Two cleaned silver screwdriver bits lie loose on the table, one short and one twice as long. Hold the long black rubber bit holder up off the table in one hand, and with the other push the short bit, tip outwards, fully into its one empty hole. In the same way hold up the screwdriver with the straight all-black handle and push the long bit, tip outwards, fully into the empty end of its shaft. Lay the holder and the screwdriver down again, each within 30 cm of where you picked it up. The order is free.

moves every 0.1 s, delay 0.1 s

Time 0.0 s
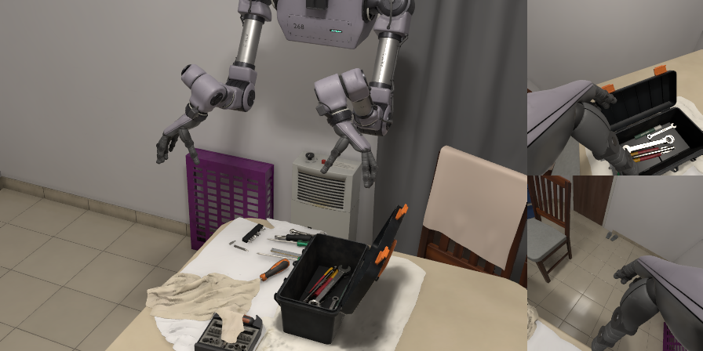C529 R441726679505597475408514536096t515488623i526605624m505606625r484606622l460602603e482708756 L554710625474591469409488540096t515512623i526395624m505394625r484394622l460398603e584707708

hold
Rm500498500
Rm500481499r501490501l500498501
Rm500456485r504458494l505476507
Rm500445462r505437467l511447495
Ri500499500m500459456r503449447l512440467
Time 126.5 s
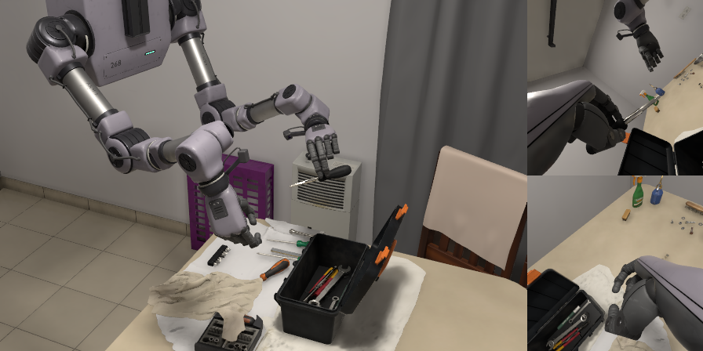C529 R497707555548574546517544412009t515529608i522564610m505544574r489540566l473537560e419689615 L536706618523574436512563577014t516467624i522437625m505439625r488457556l472460551e465708711

R499522506475478491500 L482547532511496505500
R497519507474480492500 L481547531511496505500
R495517506473481493500 L478548531511497505500
R492515506472482494500 L477546531511497505500
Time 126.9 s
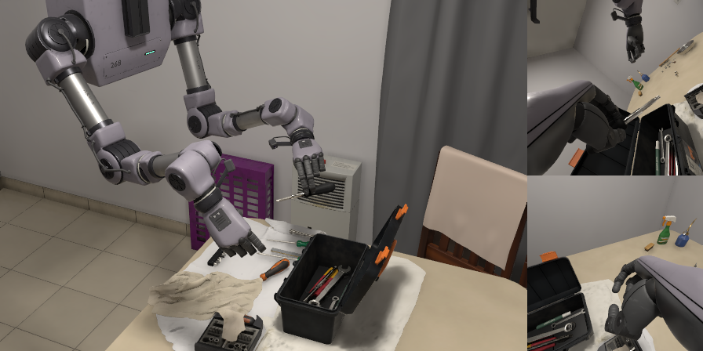C529 R496716556545584531549506413009t515529608i522564610m505544574r489540566l473537560e410700623 L528727633520584450503550586014t516467624i522437625m505439625r488457556l472460551e454714721

R491513506471484495500 L476544530511497505500
R490511506472487496500 L474543531511498505500
R491508505476489496500 L473542532512498505500
R493505503482492497500 L472541533512498505500
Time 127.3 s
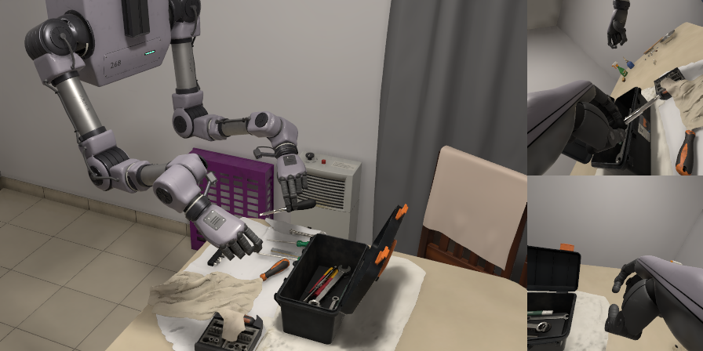C529 R492722558546589504566469431009t515529608i522564610m505544574r489540566l473537560e401708631 L517747647515593465496536593014t516466624i522437625m505439625r488457556l472460551e442717728

R494503501488495499500 L471539533512498505500
R497502501494498499500 L470537535512498505500
L469534535512498505500t502472487
L468534535512499505500
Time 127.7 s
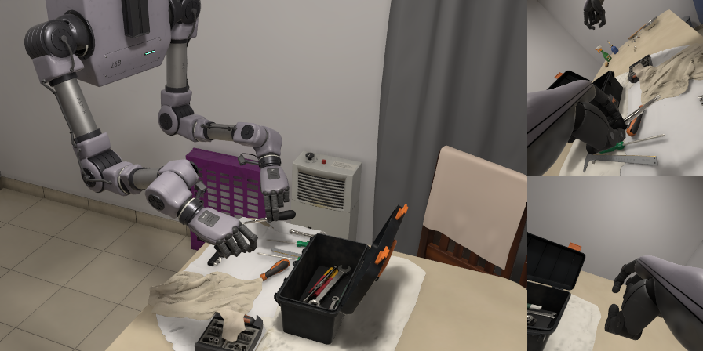C529 R490723558548587494569458441009t515529608i522564610m505544574r489540566l473537560e398710633 L504764663508598483491518598014t516466624i522437625m505439625r488457556l472460551e429717736

L470532533511499505500
L475532528509499504500
L481530521507500502500
L489528512504500501500
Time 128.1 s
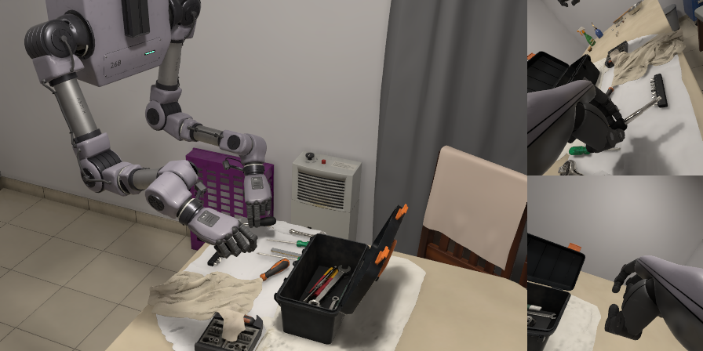C529 R490723558548587494569458441009t515529608i522564610m505544574r489540566l473537560e398710633 L491778676502600497489503599014t514466623i522437625m505438626r488457556l472460551e421716741

L495525505502500501500
L499519501
L500513500
L500507500
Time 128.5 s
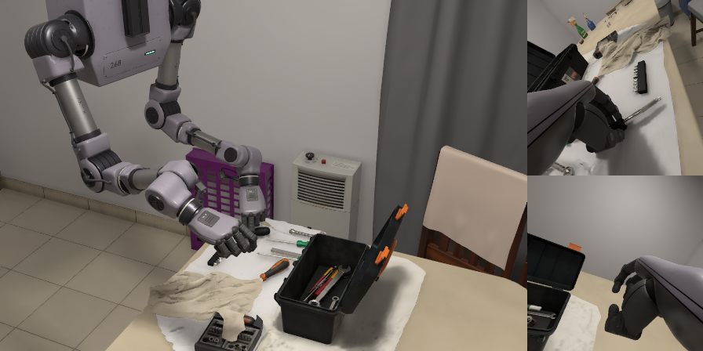C529 R490723558548587494569458441009t515529608i522564610m505544574r489540566l473537560e398710633 L489788679501600500489500599014t514466623i522437625m505438626r488457556l472460551e423716742

L501503500t505472488m500515493
hold
hold
hold
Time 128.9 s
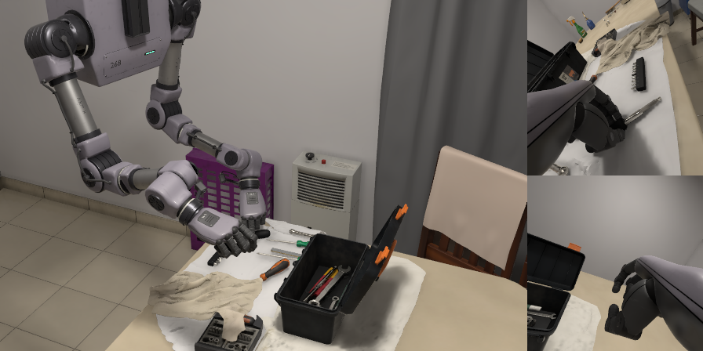C529 R490723558548587494569458441009t515529608i522564610m505544574r489540566l473537560e398710633 L489789679501600500489500599014t515466624i522437625m505438626r488457556l472460551e423717742

hold
Lt502485495i499507498m500507497
L499501501t499500500i500501500m500501500
Lt500501500i500499500m500499500
hold
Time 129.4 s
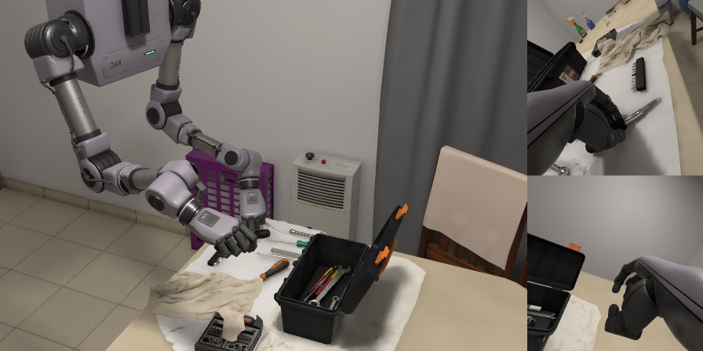C529 R490723558548587494569458441009t515529608i522564610m505544574r489540566l473537560e398710633 L489789679501600500489500599016t515468624i522436625m505438626r488457556l472460551e423716742

L500501500t501500500i500499500m500499500
Li500499500m500499500
Lt500504500i500495500m500495500
Lt500508500i501492500m500492500r500502505l500501504
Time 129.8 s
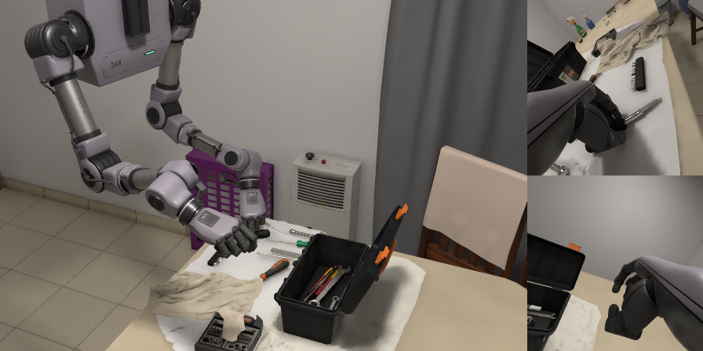C529 R490723558548587494569458441009t515529608i522564610m505544574r489540566l473537560e398710633 L489790679501600500489500599019t515469624i522435625m505436626r488457556l472460551e423717742

Lt500508500r500503506l501503505
Li500497500r500502508l501502506
Li500501500m500499499l500501505
Li500501500r500500504
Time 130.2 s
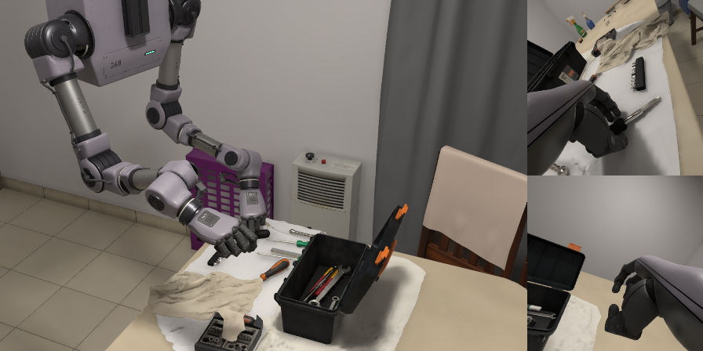C529 R490723558548587494569458441009t515529608i522564610m505544574r489540566l473537560e398710633 L489790679501600500489500599034t515477624i523428625m505429626r489460563l473462557e423717742

Ll500500502
hold
hold
L500497500
L500491500
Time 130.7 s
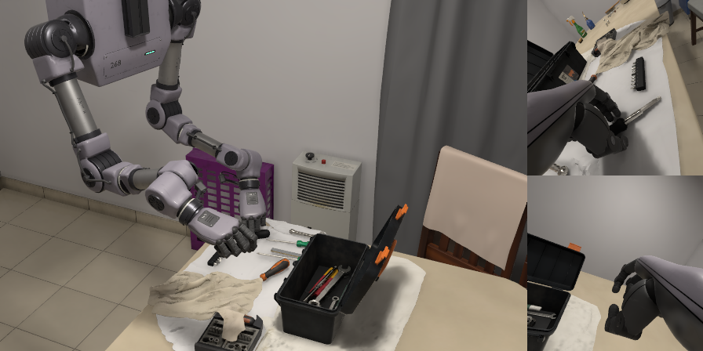C529 R490723558548587494569458441009t515529608i522564610m505544574r489540566l473537560e398710633 L489789679501600500489500599034t515478624i523429625m505429625r489460566l473462559e423717742

L500481500
L502469500t500502500i500498500m500498500
L506456498t500506500i501494500m500494500
L509447496t500509500i501491500m500491500
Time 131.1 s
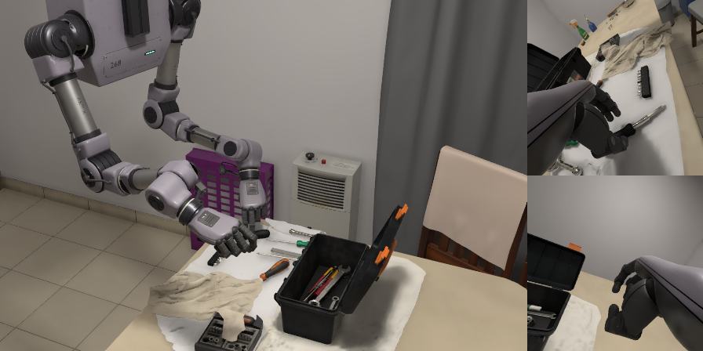C529 R490723558548587494569458441009t515529608i522564610m505544574r489540566l473537560e398710633 L490776679501600500489500599038t515480624i523426625m505426625r489460566l473462559e420716741

L513446496t500511500i501490500m500490500
L514449496i501493500m500493500
L512462497
L508475497
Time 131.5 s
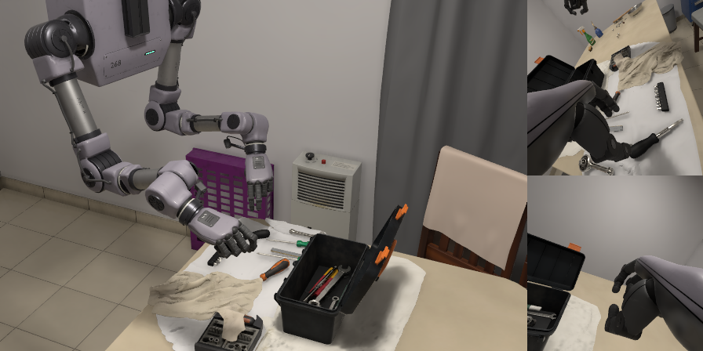C529 R490723558548587494569458441009t515529608i522564610m505544574r489540566l473537560e398710633 L495755677502600500489500599059t515490624i524416625m505416625r489460566l473462559e424716737

L504488499
hold
hold
hold
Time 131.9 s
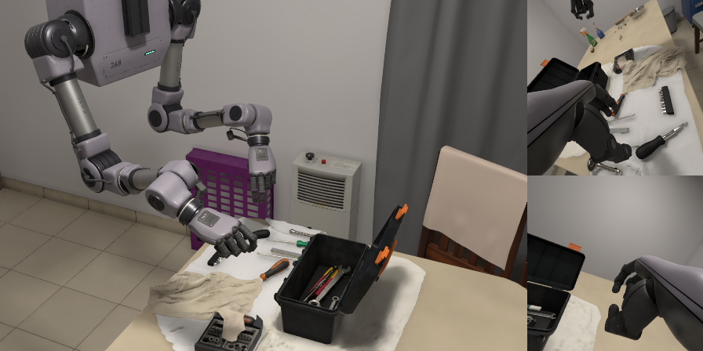C529 R490723558548587494569458441009t515529608i522564610m505544574r489540566l473537560e398710633 L496752677501600500489500599059t515490624i524416625m505416625r489460566l473462559e425717736

hold
hold
hold
hold
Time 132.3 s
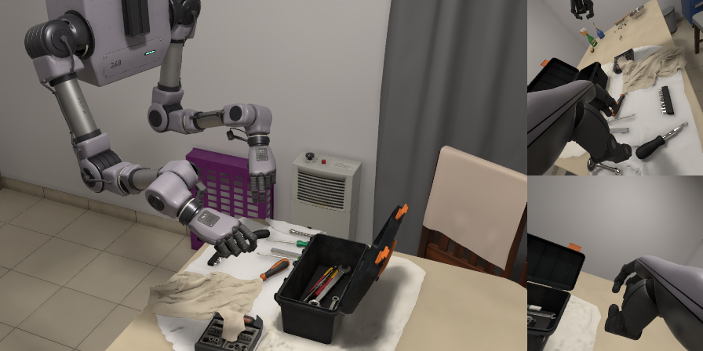C529 R490723558548587494569458441009t515529608i522564610m505544574r489540566l473537560e398710633 L496752677501600500489500599059t515490624i524416625m505416625r489460566l473462559e426717736

hold
hold
hold
hold
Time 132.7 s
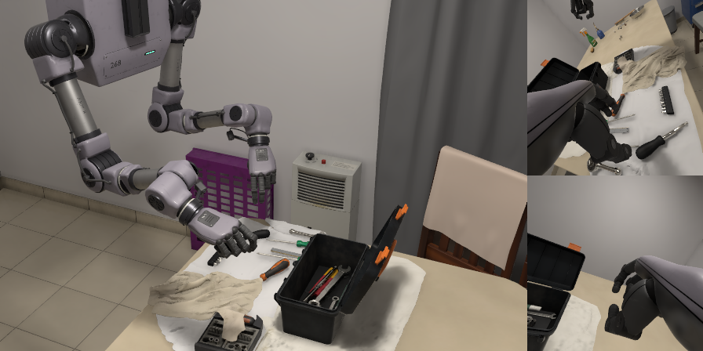C529 R490723558548587494569458441009t515529608i522564610m505544574r489540566l473537560e398710633 L496752677501600500489500599059t515490624i524416625m505416625r489460566l473462559e426717736

done
